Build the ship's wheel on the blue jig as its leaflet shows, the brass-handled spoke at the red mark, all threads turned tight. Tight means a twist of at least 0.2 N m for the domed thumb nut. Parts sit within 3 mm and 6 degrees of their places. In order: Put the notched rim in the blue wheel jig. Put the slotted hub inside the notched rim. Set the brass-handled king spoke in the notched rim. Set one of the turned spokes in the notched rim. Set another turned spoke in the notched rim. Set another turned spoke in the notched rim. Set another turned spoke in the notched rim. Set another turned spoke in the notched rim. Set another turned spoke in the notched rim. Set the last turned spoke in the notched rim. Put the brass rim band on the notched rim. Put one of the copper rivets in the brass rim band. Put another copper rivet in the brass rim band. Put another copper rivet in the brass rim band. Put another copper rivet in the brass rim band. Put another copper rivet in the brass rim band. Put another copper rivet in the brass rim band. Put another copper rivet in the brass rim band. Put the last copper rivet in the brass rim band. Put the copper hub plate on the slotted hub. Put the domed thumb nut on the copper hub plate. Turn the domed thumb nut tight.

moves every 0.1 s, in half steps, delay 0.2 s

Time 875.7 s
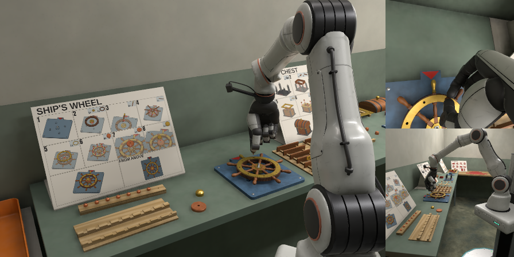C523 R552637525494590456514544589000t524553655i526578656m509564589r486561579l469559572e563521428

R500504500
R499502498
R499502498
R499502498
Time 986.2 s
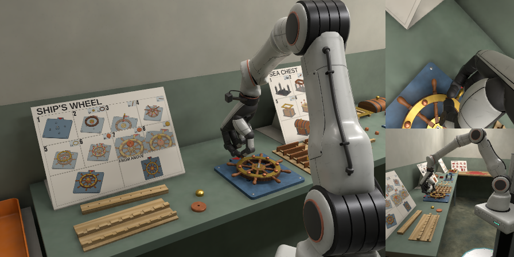C523 R542639519526590465447544572000t525553655i526578656m509564589r486561580l469559572e560521428

R501502497
R501502497
R499502498
R499504498
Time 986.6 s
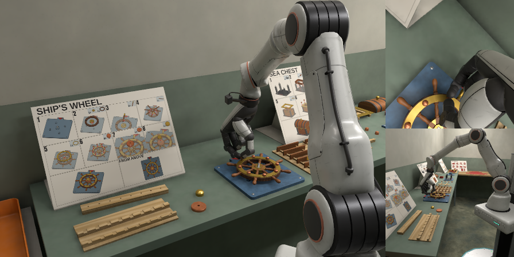C523 R542640519526590465447544572000t525553655i526578656m509564589r486561580l469559572e560521429

hold
R501500497
hold
Ri500496499
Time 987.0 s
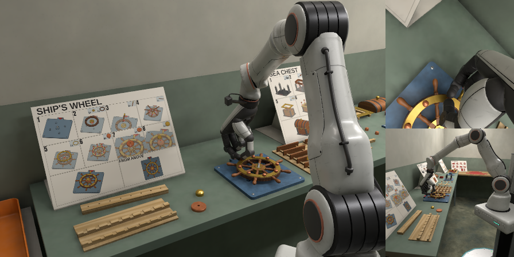C523 R542641519526590465447544572000t525553655i526578656m509564589r486561580l469559572e560521429

hold
Rt501505497i501497499
Rt500501499i500499499
Rt500499500i500501500
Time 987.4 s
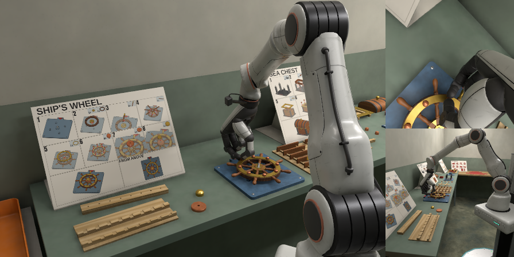C523 R542641519526590465447544572000t525553655i526578656m509564589r486561580l469559572e560521429

Rt500498500
Rt500498500i500502500
Rt500497500i500503500
Ri499504500
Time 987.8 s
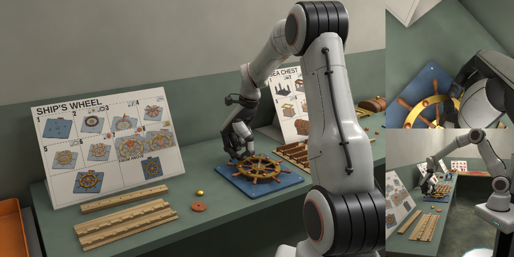C523 R542641519526590465447544572000t525552655i526579656m509564589r486561580l469559572e560521429

Rm500498507r500497504l500499502
Rm500497510r500497509l501497508
Ri500501500m500498510
Rm499501505r500500505
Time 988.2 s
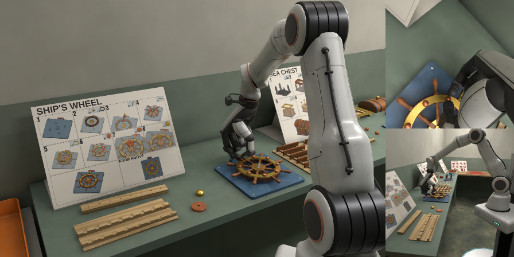C523 R542641519526590465447544572002t525550655i525583656m510562593r486559582l469559574e560521429

Rm499501502r500500502l501500502
Rm500501501
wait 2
R498480496t500497500i500503500m500500502r500500501l500500501
R495464489503498501500t500491500i499509500m500500503r500500503l500499502
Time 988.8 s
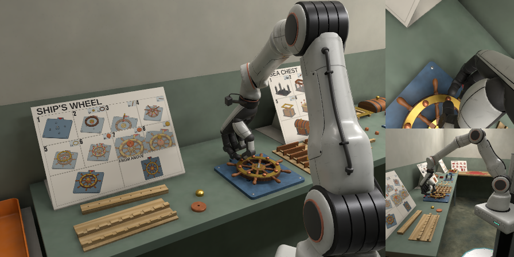C523 R542641519526590465447544572003t525549655i526584656m509562600r486558589l470556581e560521429

R477456464507486506500t499486501i498514500m499500503l500500502
R456462432511474510500t498485502i497515502m499500503r500500503l500500502
R441470408515466513500m500500502l501500502
R431482393516462517500
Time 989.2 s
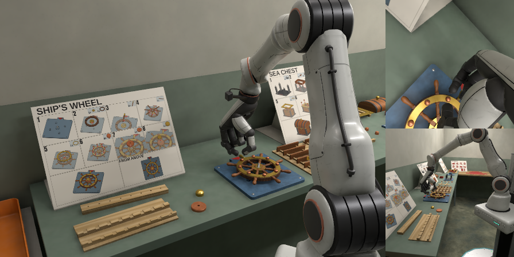C523 R540635516526591468443541571015t524541655i525593656m509562603r486557592l469556583e560518423

R431494391514460520500m500500501
R431504391512458521500
R431512393510460522500
R431522393506460524500
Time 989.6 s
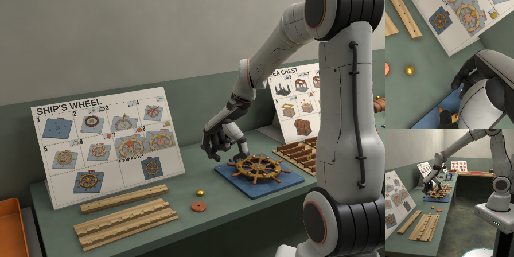C523 R527631498522596485423527558030t523531657i523602658m509562605r486557594l470556584e562509402

R436536402504462524500
R444546416504466523500
R464550444500478515500
R480546472498488510500
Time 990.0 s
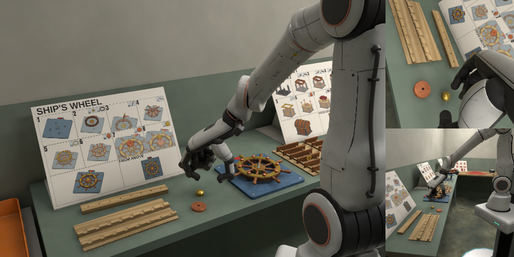C523 R511634475510600498406510532030t523531657i523603658m509562606r486557594l470556584e564507390

R493528490
hold
hold
hold
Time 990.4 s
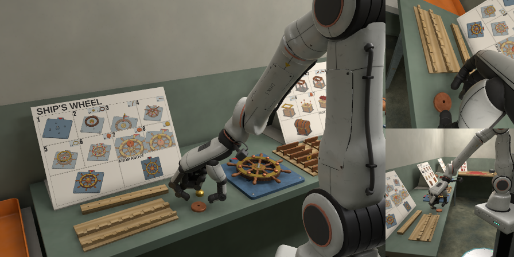C523 R504644465501600501402501518030t523531657i523603658m509562606r486557594l470556584e562508394

R500500500
R499504498
R497508499
R497510499
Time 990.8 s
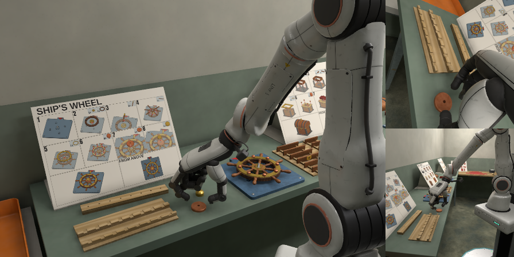C523 R504645465500600500402500518030t523531657i523603658m509562606r486557594l470556584e562508394

R499510498
R501510497
R499510498
R499508498
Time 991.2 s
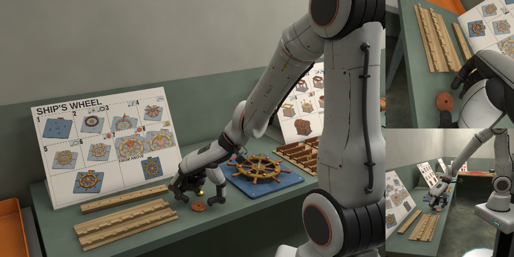C523 R504647465500600500402500518030t523531657i523603658m509562606r486557594l470556584e561508396

R500508500
R502506499
R502504499
R500504500
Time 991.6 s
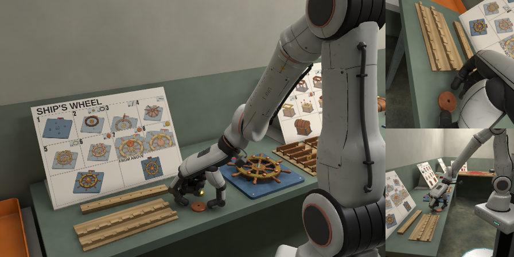C523 R503649465500600500402500518030t523531657i523603658m509562606r486557594l470556584e560509398

R500504500
R502498499
R502498499
hold
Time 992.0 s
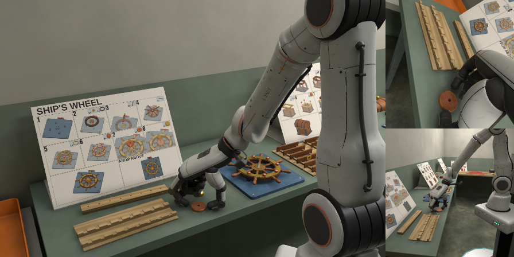C523 R503650465500600500402500518030t523531657i523602658m509562606r486557594l470556584e560509399

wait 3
Rt501503498i501496498
Rt501505498i501495498
hold
Ri500495500
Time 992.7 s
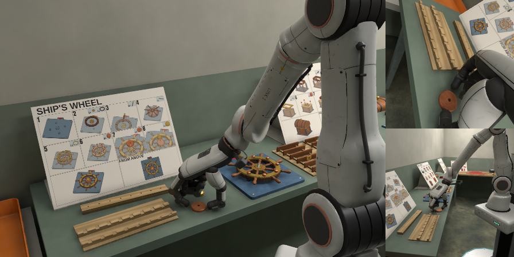C523 R504650465500600500402500518028t523532656i523600657m509562606r486557594l470556584e560509398

Ri500495500
Rt500502500i500495500
Rt501505500i501495500
Rt501502500i501495500
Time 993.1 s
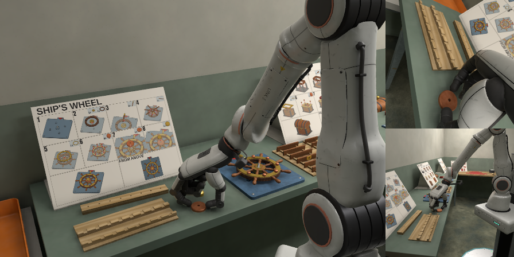C523 R504650465500600500402500518022t524535655i524595657m509562605r486557594l470556584e560509398

Rt500502499i500498499m500500499r500500499
R499502498t500505497i501495497m500500496r500500496l500500497
Rt500508497i501493496m500500495l501500496
Rm500500495r500500496
R502502499t501509497i501492497m500500495r500500496l501501496
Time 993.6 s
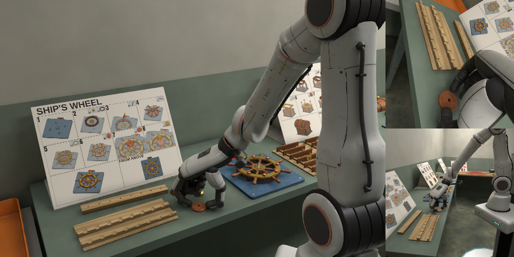C523 R503650465500600500402500518020t524536655i524593657m509562604r486557592l470556584e560509398

Rm500500496r500500496
Rm500500496r500501496l500501497
Rm500500496r500501496l500501497
Rm501500496r500501496l500501497
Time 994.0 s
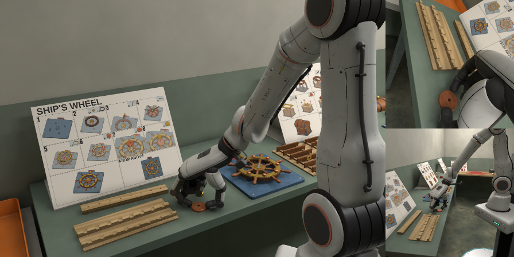C523 R503650465500600500402500518020t524536655i524593656m509562597r486557587l470557578e560509398

Rm501500496r499501496l500501497
Rm500501497r499501497l500501497
hold
Rm500502498r500502498l500501499
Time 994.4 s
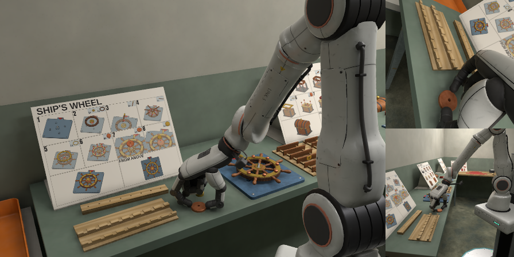C523 R503650465500600500402500518020t524536655i524593656m509562592r486558582l470558575e560509398

R500500500
R500494500
R500484500
R503470501
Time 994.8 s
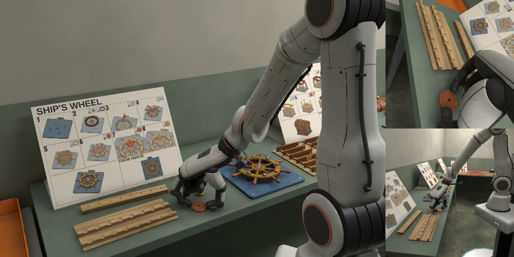C523 R503650465500600500402500518021t524536655i524593657m509564589r486560580l469559573e560509398

R510458508501504502500
R531446525500516500500
R555436548500528500500
R574442565500536500500
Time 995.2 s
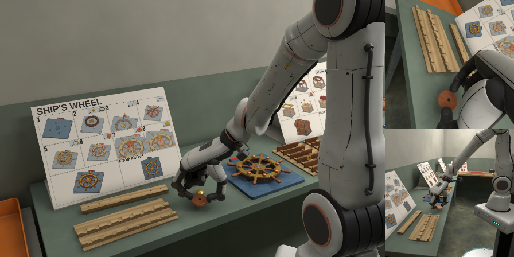C523 R505643466500600500402500521021t524536655i524593657m509564589r486560580l469559572e562508394

R588456577500542500500
R594472580499546498500
R595482584499548498500
R595492584499548498500
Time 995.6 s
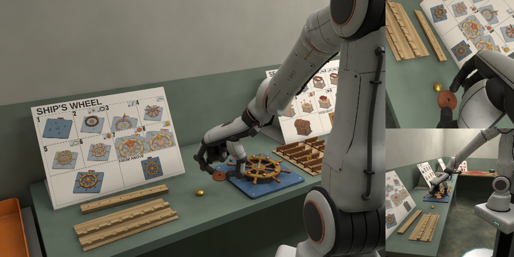C523 R522632481499600500412499548021t524536655i524593657m509564589r486560580l469559572e566507387

R596498586501548497500
R590510582501546497500
R581520573503542497500
R561528551503530497500
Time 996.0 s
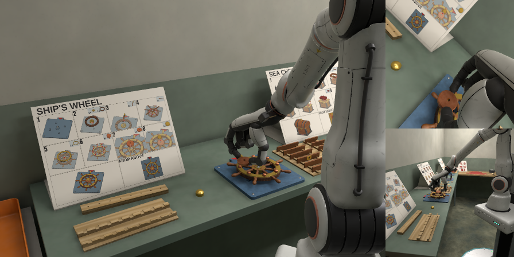C523 R542630499498600499435499576021t524536655i524593657m509564589r486560580l469559572e567507392

R536528530503518497500
R515516513503510497500
hold
hold
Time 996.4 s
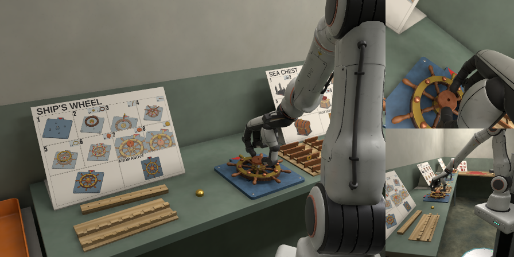C523 R554636510499600499451500587021t524536655i524593657m509564589r486560580l469559572e568509401

hold
R500500500
R501504502
R501506502501500502500
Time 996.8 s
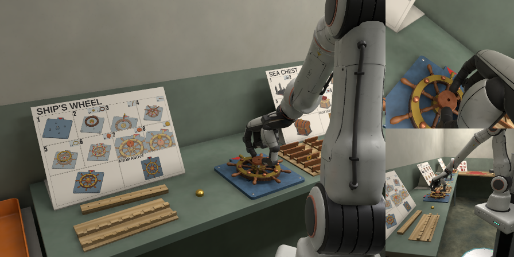C523 R554636510500600500452500588021t524536655i524593657m509564589r486560580l469559572e568509401

R500504500
R499502498
R499502498
R499504498
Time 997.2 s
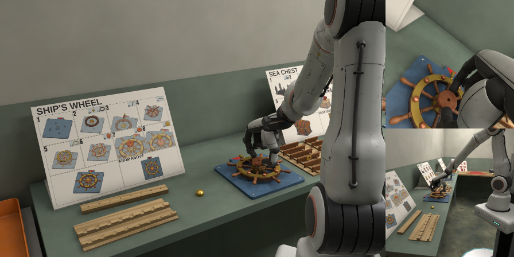C523 R554637510499600500452499588021t524536655i524593657m509564589r486560580l469559572e569509402

R500506500
R500506500
R499504498
R499504498
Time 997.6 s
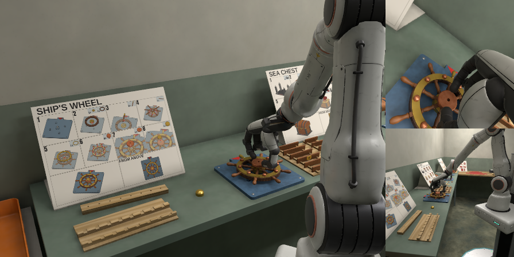C523 R554639510499600500452499588021t524536655i524593657m509564589r486560580l469559572e569510403

R499504498
R499506498t499509498r499501499
R499506498498500501500
R499504498
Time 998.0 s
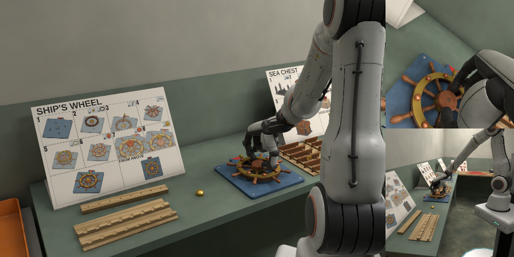C523 R554640510499600500452499588021t524536655i524593657m509564589r486560580l469559572e569510404

R500504500
R500506500
R499496498
R499494498
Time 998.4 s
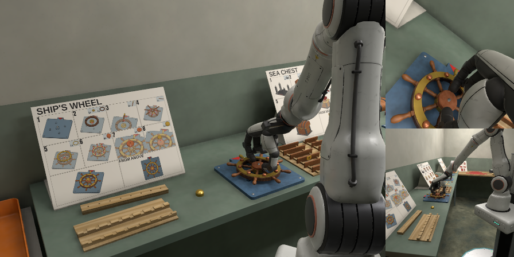C523 R554642510498600499452500588021t523537655i524593657m509564589r485561579l469560572e569510405

hold
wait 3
Rt501507498i501493498
Rt500503499i500497499
Rt500499500i500501500
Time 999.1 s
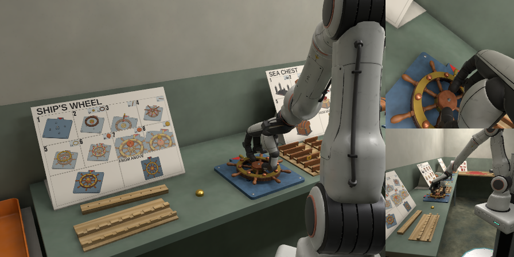C523 R554641510498600499452500588021t523537655i524593657m509564589r485561579l469560572e569510405

Rt500498500
Rt500497500i500503500
R499500498t500498500i499504500m500499505r500498503l501498503
Rt501500500m500499508r500499505l500498504
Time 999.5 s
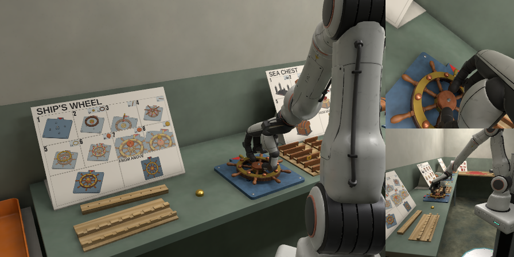C523 R554641510498600499452500588022t523536655i524594657m509564589r485561579l469560572e569510405

Rm500499508r501496507l501497508
Rt501501499m499500508r500498508l500499505
Rm499499508r500499506l501500504
Rr500501505l501500502
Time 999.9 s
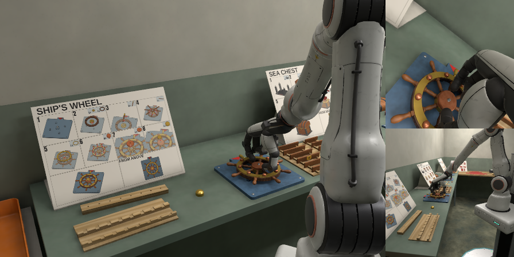C523 R554641510498600499452500588025t523535655i524598657m509563597r486558585l469557577e569510405

Rm500499503r500500503l501500502
Rm500500502r500500503l500500502
R499496498t500502500i500498499l501499503
R499482498t500503500i500497499m500501500l501499502
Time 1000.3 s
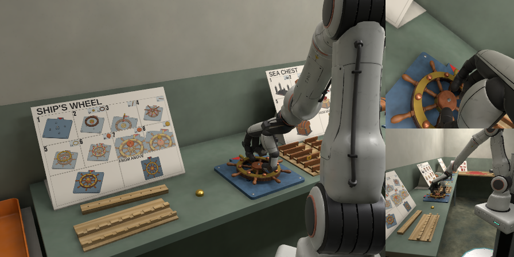C523 R554641510498600499452500588023t524535654i524598657m508562604r486557592l469556582e569510405

R493466494500496500500t500502500i500499500
R464456479500480500500t500502500i500498500m500500499
R432460461499464498500t500499500i500500501m500500501
R405472446498452496500t500499500i500499500
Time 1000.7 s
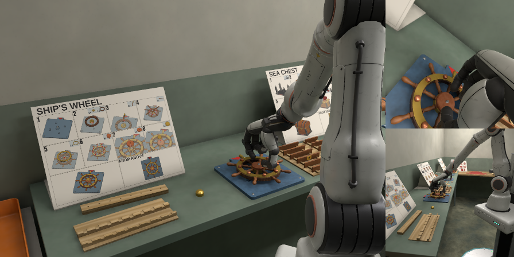C523 R553638510498600500451500587021t524537654i524596656m509562605r486557594l470556584e568509403

R390486436498442496500t500499500i500501500
R383502432499440498500i500500499
R381514431497440499500
R390528436497442499500
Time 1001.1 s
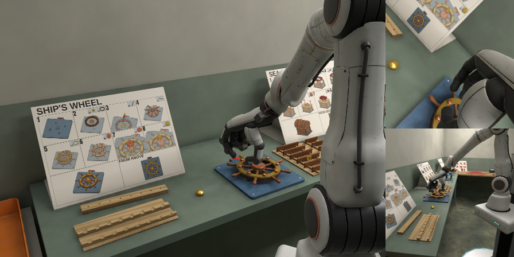C523 R538632501501600499428501570021t524537654i524596657m509562605r486557594l470556584e566508396

R398542441498446501500
R431548459497464503500
R460550474497480503500
R484532490499492503500
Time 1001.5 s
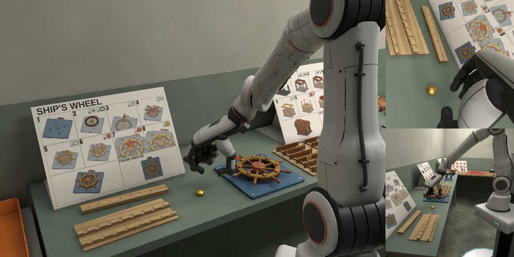C523 R511637485505600501404504527021t524537654i524596656m509562606r486557594l470556584e562509401

hold
hold
hold
hold
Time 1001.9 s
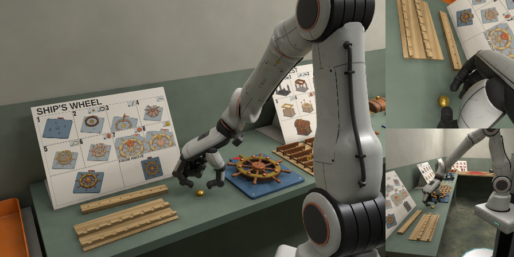C523 R505644482504600500402504518021t524537654i524596656m509562606r486557594l470556584e559511406

R499504498
R499508498
R499510498
R499510498
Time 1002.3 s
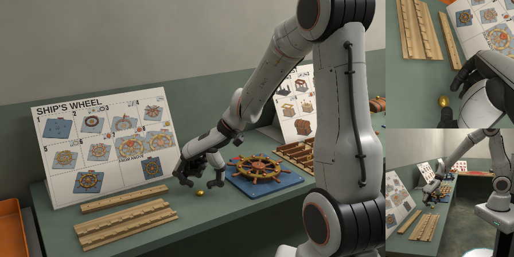C523 R505644482504600500402504518021t524537654i524596656m509562606r486557594l470556584e559511406

R499508498
R500508500
R502508499
R502508499
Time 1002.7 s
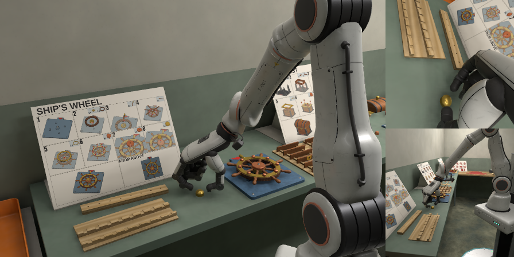C523 R505647482504600500402504518021t524537654i524596656m509562606r486557594l470556584e558511408

R500508500
R500508500
R499508498
R501506497
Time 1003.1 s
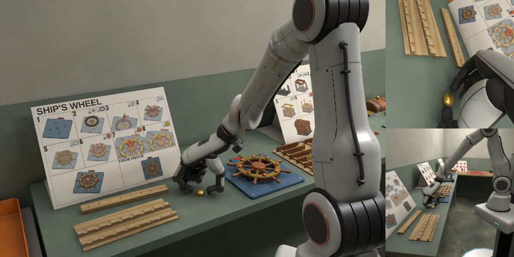C523 R505649482504600500402504518021t524537654i524596656m509562606r486557594l470556584e558512409

R501504497
R502504499i500500501
R502498499
hold
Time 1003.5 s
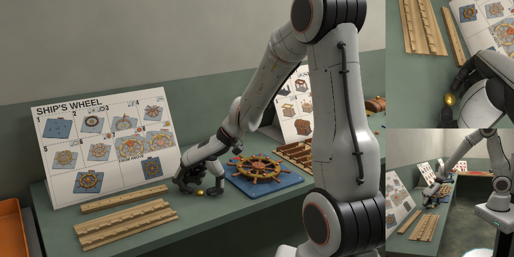C523 R505650482503600500402503518021t524537654i524596656m509562606r486557594l470556584e558512410

hold
R499500498
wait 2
Rt501505500i501495500
hold
Ri500495500
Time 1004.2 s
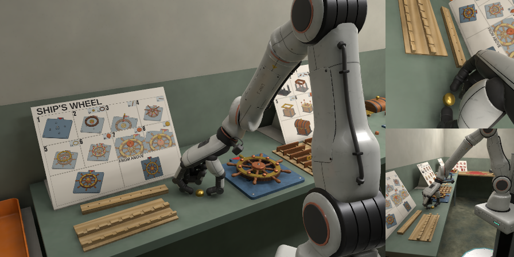C523 R505650482503600500402503518021t524537654i524596656m509562606r486557594l470556584e558512410

Rt500502500i500495500
Ri500495500
Rt500502500i501495500
Rt500503500i501495500
